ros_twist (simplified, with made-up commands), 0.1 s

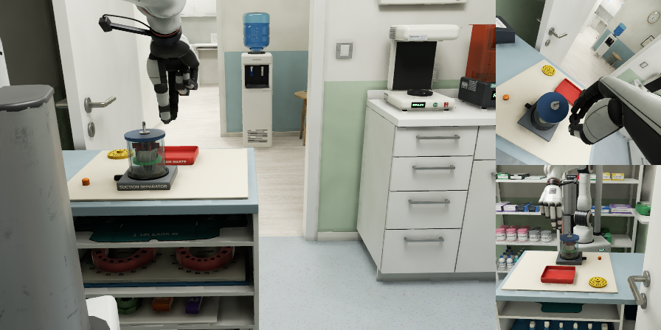R 496 -266 191, -1 1 -100, 96 -27 -1, 21, tips 21 43 177, 34 85 178, 9 84 177, -15 61 79, -31 60 72. Base. Camera -517 -143 397, 90 -29 -32, -31 -95 -1

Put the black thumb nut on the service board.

twist: {linear: {x: -0.071, y: -0.096, z: -0.192}, angular: {x: 0.00, y: 0.00, z: 0.00}}
gripper: {position: 0.006}
thumb: {thumb_x: 0.000, thumb_y: 0.015, thumb_z: -0.004}
index: {index_x: 0.000, index_y: 0.000, index_z: 0.000}
middle: {middle_x: 0.000, middle_y: 0.000, middle_z: 0.000}
ring: {ring_x: 0.000, ring_y: 0.000, ring_z: 0.000}
little: {little_x: 0.000, little_y: 0.000, little_z: 0.000}
cmd_vel: {linear: {x: 0.000, y: 0.000}, angular: {z: 0.00}}
